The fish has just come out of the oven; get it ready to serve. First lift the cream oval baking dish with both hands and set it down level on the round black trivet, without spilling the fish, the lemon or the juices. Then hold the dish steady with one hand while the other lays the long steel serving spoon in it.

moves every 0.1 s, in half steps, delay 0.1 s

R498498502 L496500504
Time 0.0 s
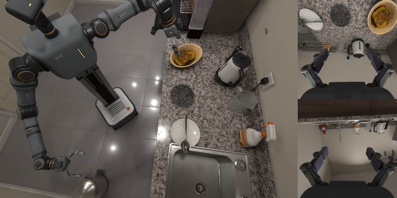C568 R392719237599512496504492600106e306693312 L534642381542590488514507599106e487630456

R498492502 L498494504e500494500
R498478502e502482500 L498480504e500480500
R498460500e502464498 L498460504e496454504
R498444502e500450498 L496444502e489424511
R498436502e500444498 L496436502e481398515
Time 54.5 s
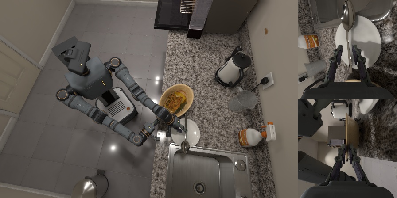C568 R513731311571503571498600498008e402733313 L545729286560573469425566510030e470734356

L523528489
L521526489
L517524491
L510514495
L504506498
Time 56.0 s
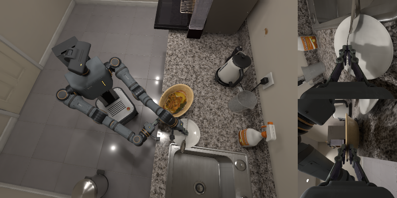C568 R513731311571503571497600498008e402733313 L551736283561573469426566510001e471732357

hold
hold
hold
L498488500
L498474500
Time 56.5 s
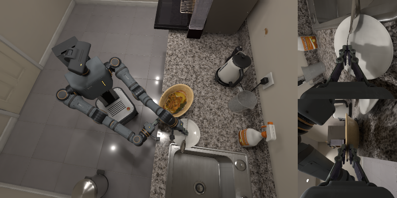C568 R513731311571503571497600498008e402733313 L551736283561573469426566510001e471733357

L498452502
L496436502
L494438502
L494448502
L496468502
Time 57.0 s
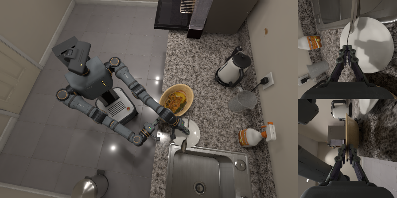C568 R513731311571503571497600498008e402733313 L551726283561573469425566510001e472725357

hold
hold
L496496500
hold
hold
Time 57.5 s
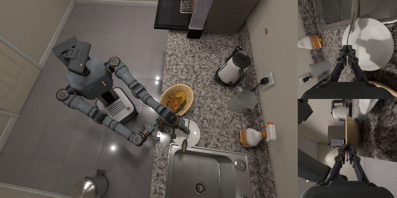C568 R513731311571503571497600498008e402733313 L551724283561573469425566510001e472721356

L503486516502504496500
L510476533503506490500
L520462561503508484500
L525456585501506480500
L527454607499502480500
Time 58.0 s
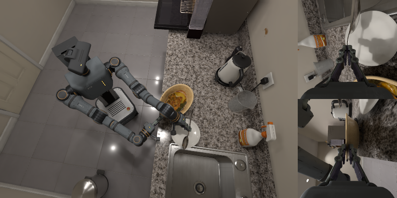C568 R513731311571503571498600498008e402733313 L554720289564570467430570513001e473725358

L524460623497500480500
L518470629493496482500
L514480633493494484500
L510490636493494484500
L504496636497494484500
